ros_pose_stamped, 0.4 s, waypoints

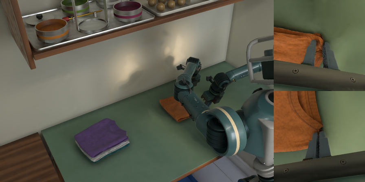R 463 -4 19, 27 15 -95, 15 -98 -11, 3. L 617 23 20, 13 3 -99, 14 -99 -1, 16. Base. Camera -595 775 1075, 76 -28 -59, -37 -93 -4
right_pose: {position: {x: 0.4628, y: -0.0040, z: 0.0191}, orientation: {x: -0.985, y: -0.068, z: -0.142, w: 0.067}}
right_gripper: {position: 0.0032}
left_pose: {position: {x: 0.6167, y: 0.0229, z: 0.0203}, orientation: {x: -0.995, y: -0.072, z: -0.064, w: 0.009}}
left_gripper: {position: 0.0163}
base: {forward: 0.0000, left: 0.0000, turn_left: 0.000}

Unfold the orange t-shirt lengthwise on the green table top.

right_pose: {position: {x: 0.4630, y: -0.0062, z: 0.0161}, orientation: {x: -0.986, y: -0.068, z: -0.140, w: 0.063}}
right_gripper: {position: 0.0054}
left_pose: {position: {x: 0.6167, y: 0.0168, z: 0.0171}, orientation: {x: -0.995, y: -0.071, z: -0.064, w: 0.008}}
left_gripper: {position: 0.0088}
base: {forward: 0.0000, left: 0.0001, turn_left: 0.000}
